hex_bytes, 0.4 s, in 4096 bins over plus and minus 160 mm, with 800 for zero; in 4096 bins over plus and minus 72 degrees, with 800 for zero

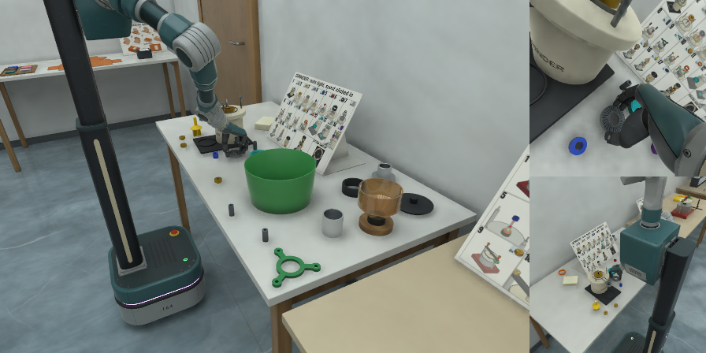R -136 572 1261, 0 100 -2, 81 1 59, 51, tips 15 11 124, 24 77 125, 6 76 126, -10 42 56, -22 41 51. Base. Camera 1333, -2 48 88, 100 4 0

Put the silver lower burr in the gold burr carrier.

8037F63E4800800800A06800800800800800800800800800800800800800800800800800800
